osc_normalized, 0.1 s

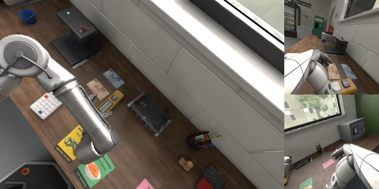R 481 -52 267, 4 79 -61, 100 -3 4, 104, tips 9 -10 133, 25 112 135, 7 113 135, -11 113 131. L 498 526 96, 41 65 -64, 79 -60 -11, 91, tips 10 2 133, 25 -105 135, 6 -105 135, -11 -105 131. Camera 577 293 758, 14 41 -90, 99 2 17

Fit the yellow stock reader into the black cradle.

[0.000, 0.000, 0.000, 0.000, 0.000, 0.000, -1.00, 0.000, 0.000, 0.000, 0.000, 0.000, 0.000, 0.000, 0.000, 0.000, 0.000, 0.000, 0.000, 0.010, 0.016, -0.016, -0.010, 0.001, 0.000, -0.72, 0.006, -0.016, -0.005, 0.000, 0.010, 0.000, 0.000, 0.007, 0.000, 0.000, 0.007, 0.000]
